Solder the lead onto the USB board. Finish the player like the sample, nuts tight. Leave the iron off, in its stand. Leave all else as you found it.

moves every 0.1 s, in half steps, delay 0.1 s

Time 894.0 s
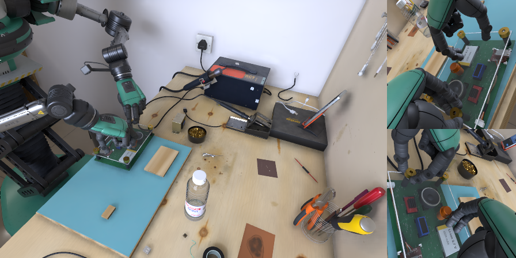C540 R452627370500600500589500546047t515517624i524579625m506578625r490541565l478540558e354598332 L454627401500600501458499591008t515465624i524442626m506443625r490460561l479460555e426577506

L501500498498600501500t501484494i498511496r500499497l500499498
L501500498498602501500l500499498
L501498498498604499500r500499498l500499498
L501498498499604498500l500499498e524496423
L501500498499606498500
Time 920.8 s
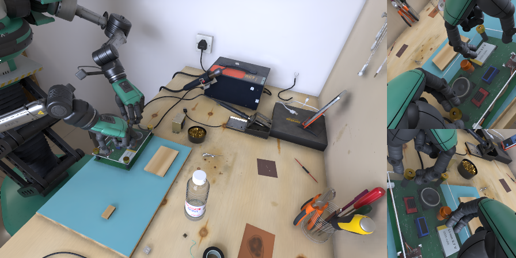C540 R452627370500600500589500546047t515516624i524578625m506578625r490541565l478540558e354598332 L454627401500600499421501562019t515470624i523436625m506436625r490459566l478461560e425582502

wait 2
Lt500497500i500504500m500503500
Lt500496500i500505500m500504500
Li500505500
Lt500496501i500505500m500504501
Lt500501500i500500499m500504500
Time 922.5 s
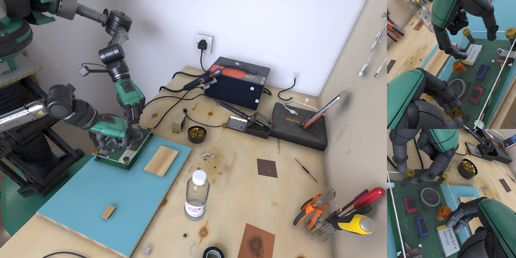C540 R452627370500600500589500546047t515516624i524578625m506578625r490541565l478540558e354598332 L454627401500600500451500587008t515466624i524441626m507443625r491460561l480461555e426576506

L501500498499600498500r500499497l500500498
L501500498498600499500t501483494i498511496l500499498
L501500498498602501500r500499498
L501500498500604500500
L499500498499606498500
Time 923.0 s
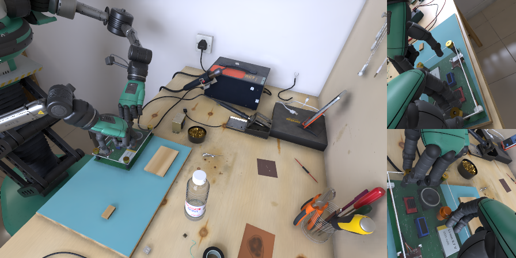C540 R452627370500600500589500546047t515516624i524578625m506578625r490541565l478540558e354598332 L454627401500600500535500594007t516465624i524442626m506443625r490459557l479460552e430576496

L499500498499600498500t500487496i498508497m500505498r500499499l500499499
L499500498500566500500t500496499i499503499m500502499r500499500l500499500
Lt500501500i500499500m500499500r500500501l500500501
Li500499500m500498500r500501501l500501501
Lt500501500i500498500m500497500
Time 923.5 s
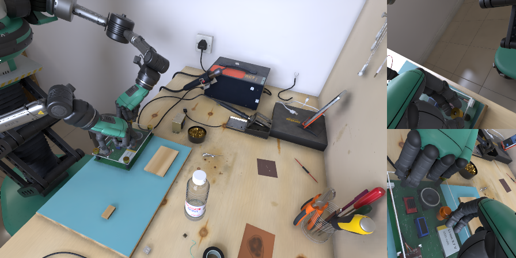C540 R452627370500600500589500546047t515516624i524578625m506578625r490541565l478540558e354598332 L454627401500600499580500560010t517467625i524441626m506443625r490458557l478459552e433576484

Lt500501500i500497500m500497500
Lt500503500i500495500m500495500r500500501l501500501
Lt499504499r500500503l500500503
Lt499502500i500498500r500501503
hold
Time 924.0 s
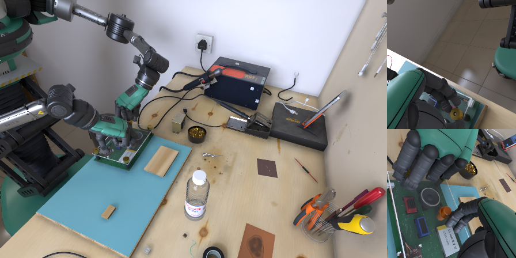C540 R452627370500600500589500546047t515516624i524578625m506578625r490541565l478540558e354598332 L454627401501600499580500560020t516471624i524435626m506437625r490459560l478460555e433576484

L502500499500494500500m501499501r500500502l500500502
L502500499500460500500r500500502e495498541
L502502499500422500500
L501502502501400502500r500500502l501500502
L501500502499396502500r500500502
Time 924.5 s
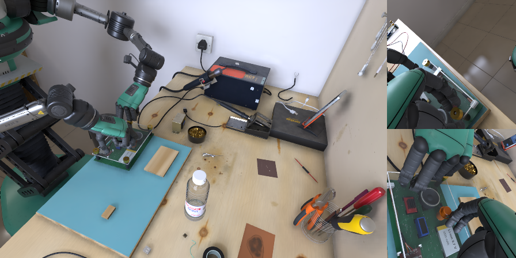C540 R452627370500600500589500546047t515516624i524578625m506578625r490541565l478540558e354598332 L454627401501600501546499589021t515471625i524435626m507436626r490460563l478460557e430576495

L500500500499396502500r500500502
L499500498498400501500r500500502l500500501
L499500498498400501500e481512530
L499502498501400502500l500501501
L499502498501398502500
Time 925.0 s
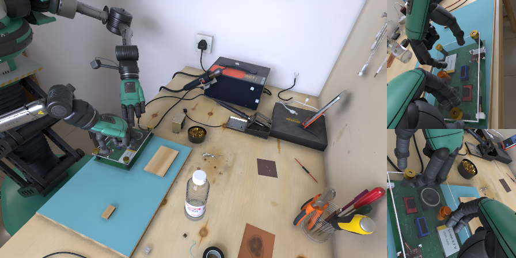C540 R452627370500600500589500546047t515516624i524578625m506578625r490541565l478540558e354598332 L454627401500600500461500592021t515471625i524435626m507436626r490460566l479460559e425577506

L501500498500400500500
L502500499500428500500
L504500499500466500500
hold
hold
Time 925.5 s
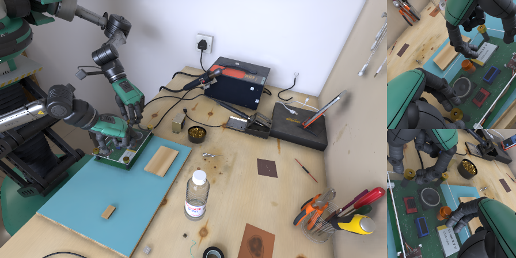C540 R452627370500600500589500546047t515516624i524578625m506578625r490541565l478540558e354598332 L454627401500600499421501562021t515471625i524435626m507436626r491460566l479461559e425582502

L500502500
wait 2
L500504500
Lt500494500i499506500m500505500
Lm500506500
Lt500493499i500507499m500506499
Li500502499m500506499
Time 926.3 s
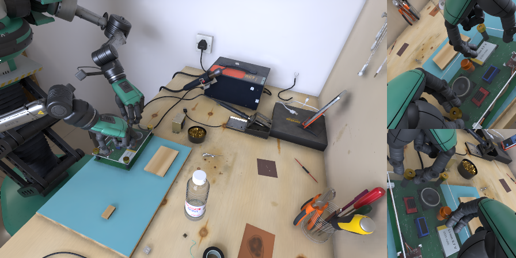C540 R452627370500600500589500546047t515516624i524578625m506578625r490541565l478540558e354598332 L454627401500600500421500562013t515467625i524439626m507440626r491460566l479461559e425582502

Lt500492497i499505498m499504498
Lt501485495i498508497m499506497r500500497l501500498
Lt502483494i498509497m499507496
Lt502485496r500500497l501500497
L502500499500514500500r500500497
L502500499500552500500t502486495l501500497
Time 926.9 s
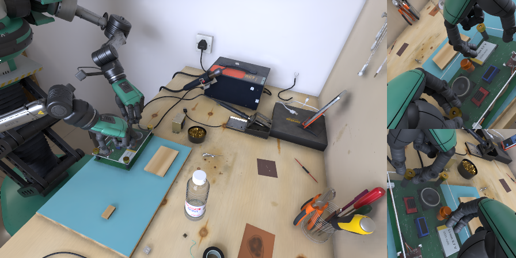C540 R452627370500600500589500546047t515516624i524578625m506578625r490541565l478540558e354598332 L453627401500600500422500562009t515465624i524441625m506442625r491460563l479461557e425582502

L502500499500586500500t502485495r499500497
L502500499499598498500t501484494i499509497m500507497r499500497l500500498
L503500497499600498500t500482493i498511496m500508496l500500498
L501500498500600500500t499481493r500499498
L501500498498600501500r500499498l500499498
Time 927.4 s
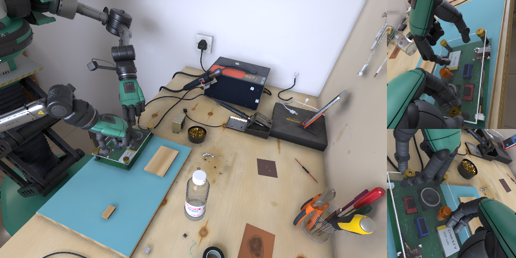C540 R452627370500600500589500546047t515516624i524578625m506578625r490541565l478540558e354598332 L454627401501600501485499599008t517464624i524441625m506442625r490460559l479461553e427576504

L501500498498602501500
L501498498498606499500
L499500498499606498500m500508497r500499499l500499499
L499500496499596498500
L499498496500560500500
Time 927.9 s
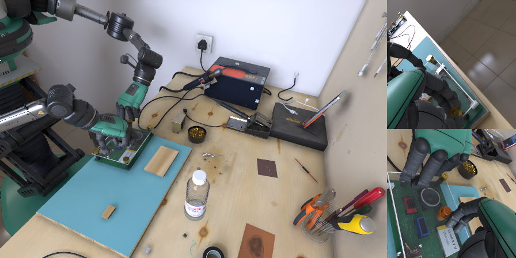C540 R452627370500600500589500546047t515516624i524578625m506578625r490541565l478540558e354598332 L454627401501600499567500574008t516465624i524441625m506442625r490459557l478459551e432577487

L499498498500524500500r500498499l500499500
hold
hold
Lt499486495i499507497m500505497
Lt500496499i500502499m500502499
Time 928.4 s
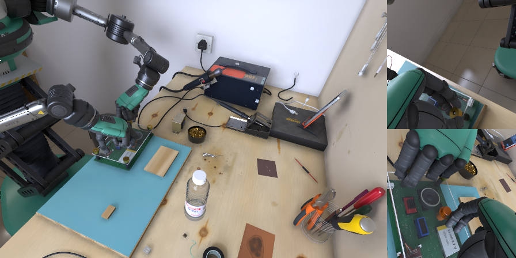C540 R452627370500600500589500546047t515516624i524578625m506578625r490541565l478540558e354598332 L454627401500600499580500560008t516465624i524441625m506443625r490457556l478458551e432577484

Lt500501500i500499500m500499500r500501500
Lt500501500i500498500m500499500
Lt500501500m500498500
Lt500501500i500497500m500497500
Lt500503499i500496500m500495500
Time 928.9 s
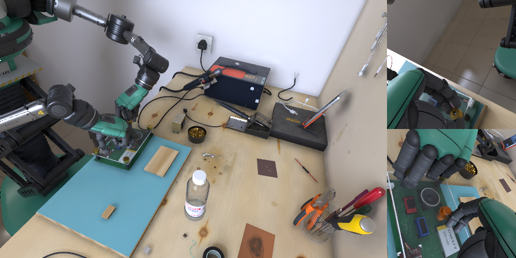C540 R452627370500600500589500546047t515516624i524578625m506578625r490541565l478540558e354598332 L454627401501600499580500561014t517468625i524439625m507440625r490458556l478458551e432577484

Lt500503499i500498500m500497500
Lm500497500r500500502l500501501
Lt499501500m500499500r500501504l500500503
L502502499500492500500l500501504e500494508
L502502499500456500500i500499500r500501506e495498541
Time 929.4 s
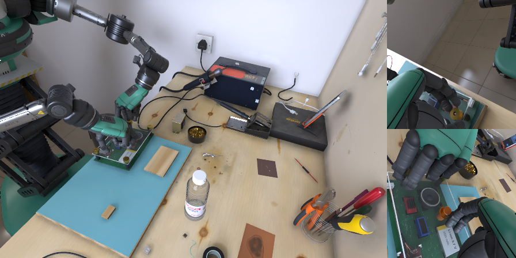C540 R452627370500600500589500546047t515516624i524578625m506578625r490541565l478540558e354598332 L454627401501600499579500561020t516471624i524437625m507436625r490459559l478459553e432577484

L502500499501420502500l501502504
L501502502501400502500r500501504
L501500502501396502500l501501503
L500500500499396502500r500500502
L499500498498398501500l500500502
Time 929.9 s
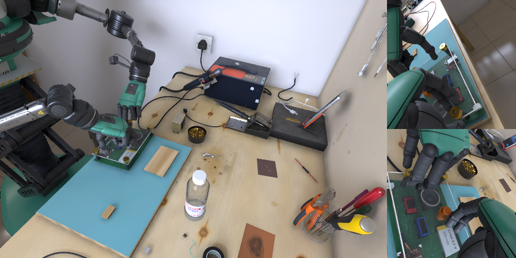C540 R452627370500600500589500546047t515516624i524578625m506578625r490541565l478540558e354598332 L454627401501600501510499600020t516471624i524436625m507436625r491460565l479461559e428576502

L498502499498400501500l500500501e479514529
L499502498501398502500
L499502498501394502500
L501500498500400500500
L504500499500434500500
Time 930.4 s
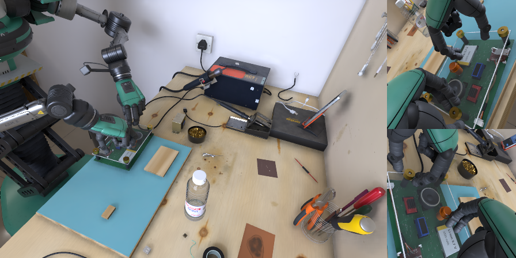C540 R452627370500600500589500546047t515516624i524578625m506578625r490541565l478540558e354597332 L453627401500600500429500571020t516471624i524436625m507436625r491460566l479461559e424582504

L504500499500472500500
hold
hold
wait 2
Lt499496500i500504500m500505500
hold
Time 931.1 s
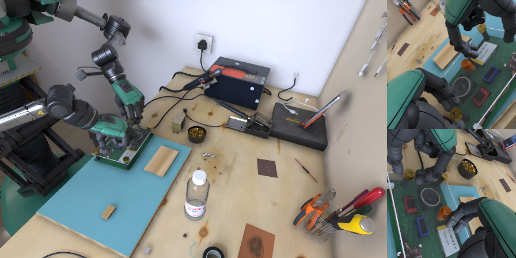C540 R452627370500600500589500546047t515516624i524578625m506578625r490541565l478540558e354597332 L454627401500600499421501561020t516471624i524436625m507436625r491460566l479461559e424584502

Lt500496500i500504500m500505500
Lt500496500i500504500m500505500
Lt500501500i500504500m500505500
Lt500497499i499501500m500502499
Lt501489496i499504498m499504497r499500498l500500498
Lt502481494i498507497m499507496r500500497
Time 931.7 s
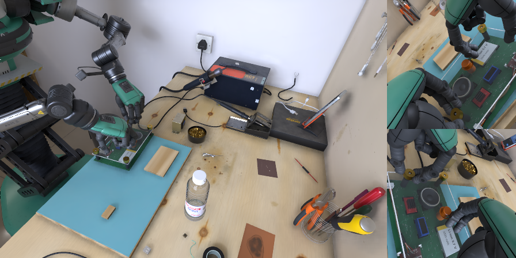C540 R452627370500600500589500546047t515516624i524578625m506578625r490541565l478540558e354597332 L454627401500600500421500562011t515467624i524441625m506442625r490460565l479461559e424584502

L500502500500522500500t502480494i498508497m499509496r500500497l501500497
L500502500500560500500i498509497r500500497l501499497
L502500499500590500500t503482494r500500497
L502500499500600500500r500500497l500499498
L501500498500602500500t500483493m500508496r500500497l500500498
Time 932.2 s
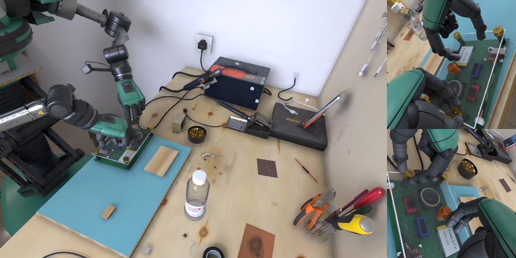C540 R452627370500600500589500546047t514516624i524578625m506578625r490541565l478540558e354597332 L454627401500600501463500593008t517465624i523440625m506444625r490460560l479460555e425578506

L501500498499602498500
L501500498499604498500t499484494i498510496r500499497l500499498
L501500498498606501500
L499500498500606500500
L499500498499606498500t498484494r499499499l500499499
